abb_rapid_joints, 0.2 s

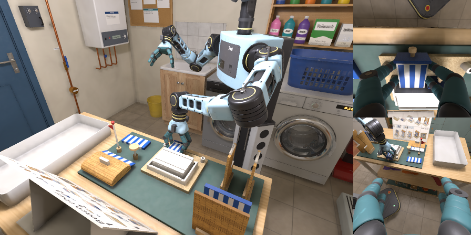R joints 6 49 26 129 -82 96 -116, 401 -251 324, 35 66 -67, 88 -47 0, 112, tips 19 -66 131, 19 66 131, -19 66 131, -19 -66 131. L joints 73 50 -98 116 -118 80 -152, 410 191 58, 10 12 -99, -74 67 1, 52, tips 18 34 131, 19 -34 131, -19 -34 131, -19 34 131. Torso joints 785. Base. Camera 556 846 600, -19 -84 -50, -98 22 0
T_ROB_R: MoveAbsJ [6.0,49.0,25.6,128.9,-82.5,96.1,-116.1], vmax, fine, tool0;
T_ROB_R: g_MoveTo 111.7;
T_ROB_R: Set_thumb [18.6,-65.9,131.2];
T_ROB_R: Set_index [18.6,65.7,131.2];
T_ROB_R: Set_middle [-18.6,65.7,131.2];
T_ROB_R: Set_ring [-18.6,-65.7,131.2];
T_ROB_L: MoveAbsJ [72.8,50.2,-98.5,116.1,-118.1,80.4,-151.5], vmax, fine, tool0;
T_ROB_L: g_MoveTo 51.7;
T_ROB_L: Set_thumb [18.4,34.4,130.8];
T_ROB_L: Set_index [18.6,-33.5,131.1];
T_ROB_L: Set_middle [-18.6,-33.6,131.2];
T_ROB_L: Set_ring [-18.6,34.2,131.2];
Set_torso [784.6];
Set_base [0.0,0.0,0.0];

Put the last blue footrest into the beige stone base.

T_ROB_L: MoveAbsJ [73.0,50.6,-98.4,115.4,-117.9,80.0,-152.6], vmax, fine, tool0;
T_ROB_L: g_MoveTo 36.3;
T_ROB_L: Set_thumb [18.4,20.2,128.7];
T_ROB_L: Set_index [18.6,-8.7,125.1];
T_ROB_L: Set_middle [-18.6,-8.7,124.3];
T_ROB_L: Set_ring [-18.6,9.0,125.2];
